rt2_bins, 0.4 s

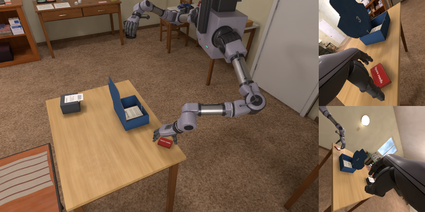R 492 -330 1107, 29 35 -89, 34 83 44, 30, tips 15 24 125, 22 69 126, 5 69 125, -13 70 121, -33 70 109. L 416 437 809, 3 -2 -100, -81 59 -3, 95, tips 15 8 124, 26 -102 125, 5 -102 125, -16 -102 121, -39 -99 105. Base. Camera 637 1199 1702, -17 -75 -64, -98 21 2

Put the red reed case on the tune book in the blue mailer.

0 128 128 128 128 128 128 175 128 128 128 128 128 128 128 128 128 128 128 128 128 128 128 128 127 105 128 128 128 3 128 128 128 128 128 128 128 128 128 128 128 128 128 128 128 128 128 128
